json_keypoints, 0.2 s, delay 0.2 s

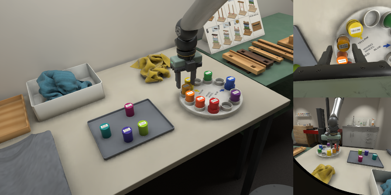R 245 -469 844, 0 0 -100, -98 18 0, 50. Base. Camera 715 156 1361, -34 -73 -60, -87 48 -9
{"arm": {"points": [244.3, -468.5, 963.9, 279.5, -474.9, 844.0, 210.3, -462.3, 843.7]}, "base": [0.0, 0.0, 0.000]}

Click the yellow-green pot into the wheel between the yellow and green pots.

{"arm": {"points": [298.7, -452.1, 989.4, 333.8, -451.1, 869.3, 263.5, -452.7, 869.4]}}
